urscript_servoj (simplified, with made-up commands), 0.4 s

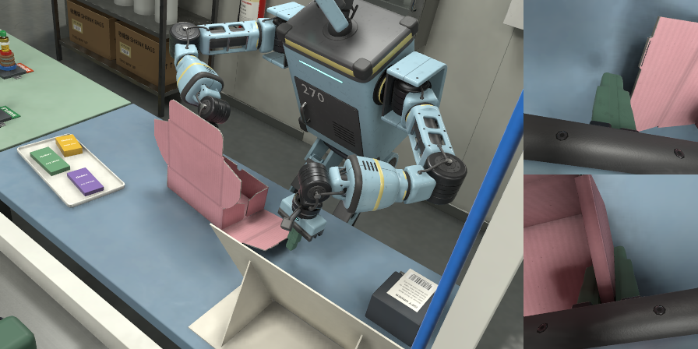R joints 114 30 -105 105 56 -70 84, 560 -112 21, 45 1 -89, 1 -100 0, 9. L joints 103 53 -80 92 87 -84 38, 539 300 42, 0 -13 -99, 0 -99 13, 0. Torso joints 401. Base. Camera 1375 912 933, -62 -55 -56, -72 68 12
right: servoj([1.9924, 0.5241, -1.8260, 1.8267, 0.9714, -1.2202, 1.4594])
right: rq_move(233)
left: servoj([1.7930, 0.9195, -1.4037, 1.6132, 1.5251, -1.4603, 0.6711])
left: rq_move(255)
set_torso([0.401])
set_base([0.000, 0.000, 0.0000])

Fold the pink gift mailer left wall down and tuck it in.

right: servoj([1.9780, 0.5221, -1.8371, 1.8235, 0.9391, -1.2059, 1.4714])
right: rq_move(238)
left: servoj([1.8126, 0.8977, -1.3895, 1.6534, 1.5269, -1.4900, 0.7512])
set_base([0.000, 0.000, -0.0003])
